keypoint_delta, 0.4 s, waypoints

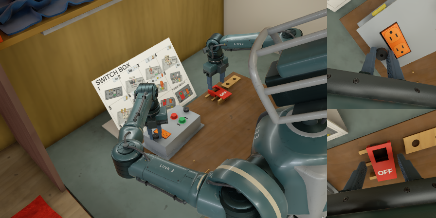R 135 883 1189, 0 100 0, 79 0 62, 65. L -134 865 872, 0 100 0, 100 0 4, 23. Base. Camera 957, -8 64 76, 99 12 0

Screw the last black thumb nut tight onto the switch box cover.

R500500500 L500500499500500537498500466 B500500500
